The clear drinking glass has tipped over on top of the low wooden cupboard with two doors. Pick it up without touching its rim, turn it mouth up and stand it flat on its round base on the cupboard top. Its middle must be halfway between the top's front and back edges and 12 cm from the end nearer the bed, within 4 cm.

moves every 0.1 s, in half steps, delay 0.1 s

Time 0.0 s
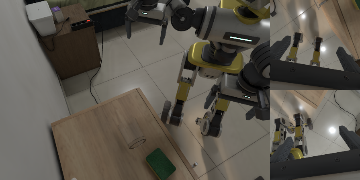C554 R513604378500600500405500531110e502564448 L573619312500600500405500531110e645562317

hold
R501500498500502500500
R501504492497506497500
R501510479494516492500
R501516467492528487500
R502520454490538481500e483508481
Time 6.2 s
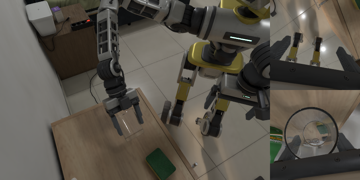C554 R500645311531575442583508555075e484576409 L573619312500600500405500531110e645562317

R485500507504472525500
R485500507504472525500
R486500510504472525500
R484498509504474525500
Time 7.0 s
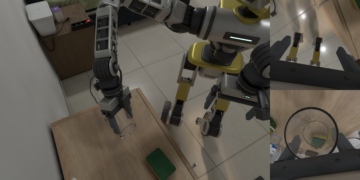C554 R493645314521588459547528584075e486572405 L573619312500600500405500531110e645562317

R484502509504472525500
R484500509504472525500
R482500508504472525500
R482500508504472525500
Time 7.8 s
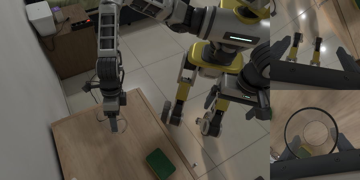C554 R485647318502595469497531595075e488568402 L573619312500600500405500531110e645562317

R480502508503472527500
R480504508503472527500
R480506508504472525500
R482506508504472525500
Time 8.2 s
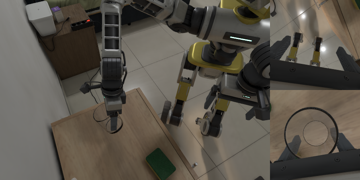C554 R481648320490595471472525593075e490566402 L573619312500600500405500531110e645562317

R481508510506472525500
R480510508504472525500
R478512507504474525500
R480514508504474525500e510488491
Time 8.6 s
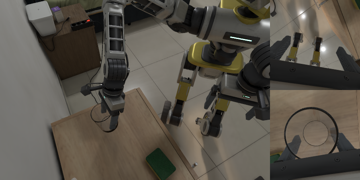C554 R477650322478593471450515585075e491564401 L573619312500600500405500531110e645562317

R483518507505474523500
R485522505504478518500
R490526505502486513500
R494530504501492509500
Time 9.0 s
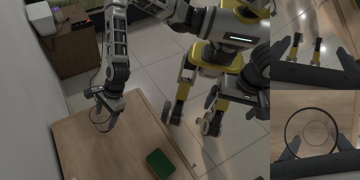C554 R473654323469590469433503575075e492563399 L573619312500600500405500531110e645562317

R497526501
R500522500
R500516500
R500512500e491516501
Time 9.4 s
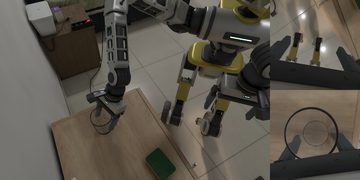C554 R472660323467589468431500572075e492565396 L573619312500600500405500531110e645562317

R500506500
hold
hold
R502508501501500498535
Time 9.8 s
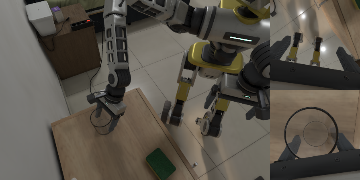C554 R472661323466588468431500572075e490566397 L573619312500600500405500531110e645562317

hold
hold
hold
R501496503
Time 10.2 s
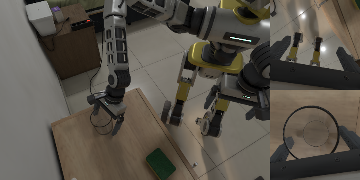C554 R472662323467589468431500572110e490567396 L573619312500600500405500531110e645562317

R504484506
R511468510
R519442517
R524422523
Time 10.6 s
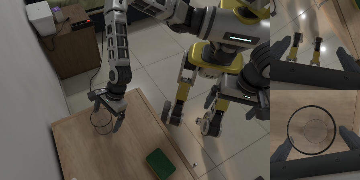C554 R474657325467589468431500572110e491565399 L573619312500600500405500531110e645562317

R525410526
R525406524
R522412521
R519424517
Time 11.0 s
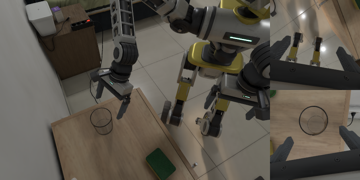C554 R479638330467589468431500572110e494558411 L573619312500600500405500531110e645562317

R512444513
R508462507
R503482503
R500494500
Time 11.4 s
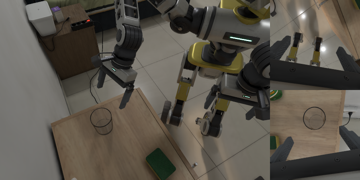C554 R482627332467589468431500572110e497555418 L573619312500600500405500531110e645562317

hold
hold
hold
hold
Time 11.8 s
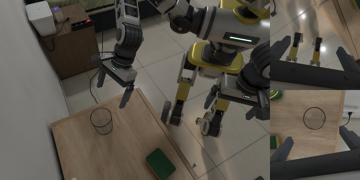C554 R482627332467589468431500572110e497555418 L573619312500600500405500531110e645562317

R500500500
hold
hold
hold
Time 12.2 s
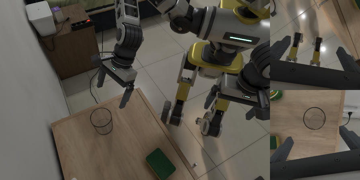C554 R482627332467589468431500572110e497555418 L573619312500600500405500531110e645562317

done
